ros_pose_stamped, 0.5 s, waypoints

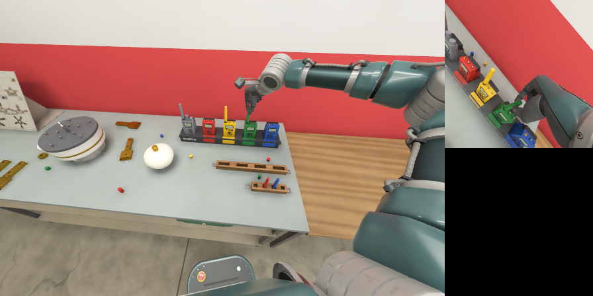R 630 -212 998, -1 0 -100, 100 8 -1, 0, tips 15 35 124, 16 56 125, 7 45 63, -10 42 56, -22 41 51. Base. Head -9 50. Camera 128 -16 1379, 63 -10 -77, -16 -99 0
pose: {position: {x: 0.6302, y: -0.2116, z: 0.9984}, orientation: {x: -0.678, y: -0.735, z: 0.002, w: 0.003}}
gripper: {position: 0.0000}
thumb: {thumb_x: 0.0146, thumb_y: 0.0353, thumb_z: 0.1236}
index: {index_x: 0.0161, index_y: 0.0558, index_z: 0.1249}
middle: {middle_x: 0.0066, middle_y: 0.0448, middle_z: 0.0628}
ring: {ring_x: -0.0097, ring_y: 0.0421, ring_z: 0.0559}
little: {little_x: -0.0218, little_y: 0.0412, little_z: 0.0510}
base: {forward: 0.0000, left: 0.0000, turn_left: 0.000}
head: {pan: -0.161, tilt: 0.874}

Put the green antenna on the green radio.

pose: {position: {x: 0.6303, y: -0.2111, z: 0.9968}, orientation: {x: -0.945, y: -0.328, z: 0.000, w: 0.001}}
thumb: {thumb_x: 0.0158, thumb_y: 0.0473, thumb_z: 0.1196}
index: {index_x: 0.0179, index_y: 0.0432, index_z: 0.1200}
middle: {middle_x: 0.0066, middle_y: 0.0448, middle_z: 0.0626}
ring: {ring_x: -0.0099, ring_y: 0.0416, ring_z: 0.0564}
little: {little_x: -0.0215, little_y: 0.0412, little_z: 0.0509}
